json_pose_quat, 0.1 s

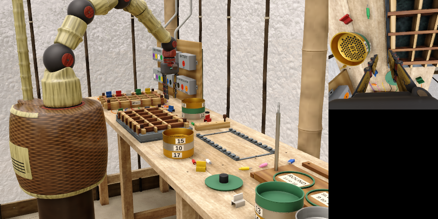R 723 43 140, 1 0 -100, -92 40 -1, 34. Base. Camera -814 -1468 605, 68 69 -25, 71 -71 -3
{"arm": {"position": [0.723, 0.043, 0.140], "rotation": [0.005, -0.547, 0.837, -0.001], "gripper": 0.034}, "base": [0.000, 0.000, 0.000]}

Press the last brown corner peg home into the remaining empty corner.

{"arm": {"position": [0.738, -0.027, 0.141], "rotation": [0.004, -0.537, 0.844, -0.001]}}
